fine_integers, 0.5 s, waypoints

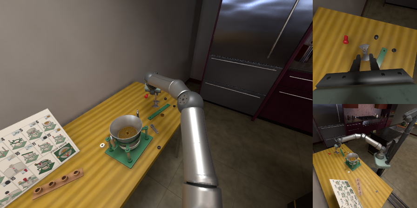R 831 -84 131, 47 -24 -85, -45 -89 0, 26. Base. Camera 15 127 702, 75 -21 -62, -26 -96 0
83111,-8352,13117,28196,-6749,8112,2583,0,0,0

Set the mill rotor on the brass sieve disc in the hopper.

86567,-10064,6775,28245,-6631,8126,2583,0,0,3
